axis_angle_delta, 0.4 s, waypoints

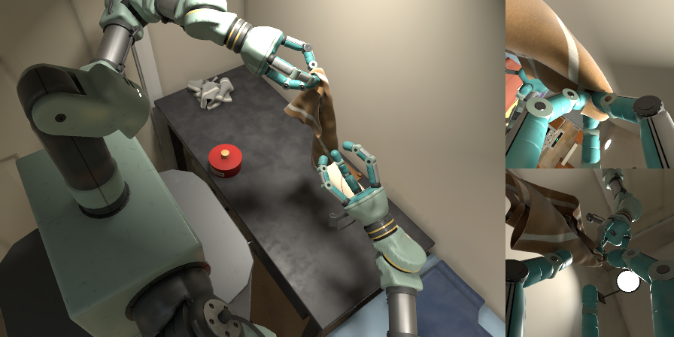R 452 -39 1142, -1 91 42, -49 -37 79, 44, tips 0 -30 147, 26 15 147, -26 15 147. L 456 69 1260, 55 -76 -34, 80 36 47, 0, tips 0 10 144, 6 -2 143, -8 -3 143. Base. Camera 36 -342 1732, 34 50 -80, 84 -55 2

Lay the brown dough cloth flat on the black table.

right position: -0.1 0.8 0.4; gripper: 4.0; thumb: 0.0 0.3 -0.1; index: -0.3 -0.2 -0.1; middle: 0.3 -0.2 -0.1
left position: 0.0 0.0 0.0; rotation: -0.46 0.76 0.46 0.5; gripper: 0.5; thumb: 0.0 -1.5 -0.9; index: -1.7 0.9 -1.3; middle: 2.0 1.0 -1.4
base: 0.0 0.0 0.0
